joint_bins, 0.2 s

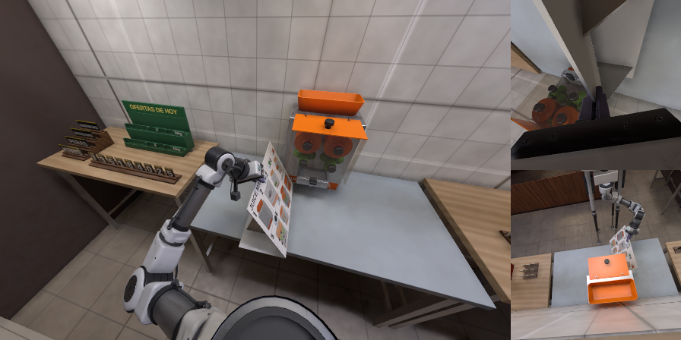R joints -82 58 63 122 -80 -86 -38, 710 115 266, 53 -41 -74, -1 87 -50, 3. Torso joints 677. Base. Camera 252 21 718, 74 19 -65, 24 -97 0

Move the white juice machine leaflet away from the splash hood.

119 123 128 139 125 124 128 1 128 128 128 128
